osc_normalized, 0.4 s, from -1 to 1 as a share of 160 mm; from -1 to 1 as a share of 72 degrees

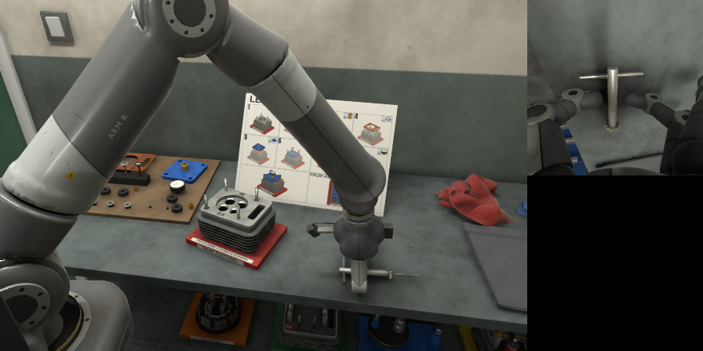R 342 -526 7, 14 -17 -98, 97 -18 17, 30, tips 0 -29 156, 30 118 162, 0 24 160, -30 117 163. Base. Camera -267 -322 622, 86 1 -52, 1 -100 0

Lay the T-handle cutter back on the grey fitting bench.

[0.004, 0.007, 0.109, 0.010, 0.021, 0.001, 0.52, 0.000, 0.000, 0.000, 0.000, 0.012, -0.010, 0.000, 0.000, 0.000, 0.000, 0.017, -0.014, 0.000, 0.000, 0.000]
